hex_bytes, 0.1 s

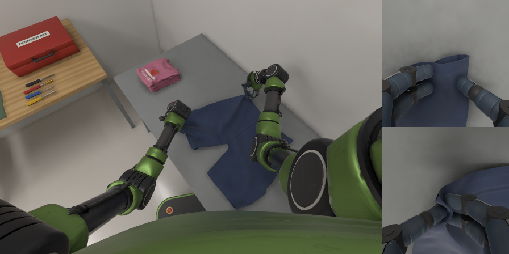R 309 796 591, -4 100 4, 59 6 -81, 0, tips 0 -6 142, 12 6 144, -12 6 144. L -77 864 452, 0 100 0, -45 0 90, 26, tips 0 21 145, 12 -22 146, -12 -22 146. Base. Camera 883, 0 90 44, 100 0 0

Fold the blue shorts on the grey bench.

800800800800800800FFF800800800800800800800800800807811808800800800FFF8007A77CF8008557E58008597E1800800800
